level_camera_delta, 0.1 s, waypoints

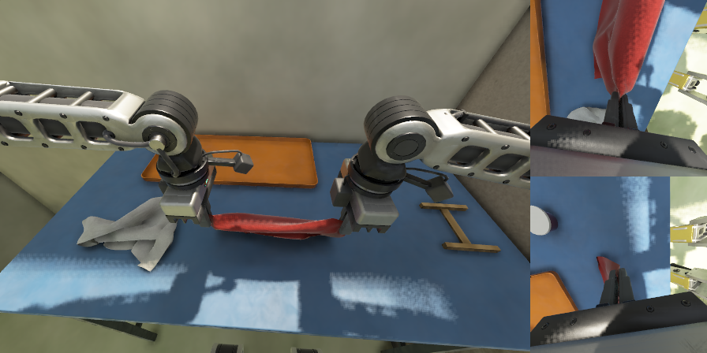R 152 333 201, 0 100 0, -6 0 -100, 4. L -116 333 216, 0 100 1, -6 1 -100, 4. Base. Camera 466, 0 71 71, 100 0 0

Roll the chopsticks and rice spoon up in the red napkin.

R500517514499500500501 L501518514499501500501 B500500500
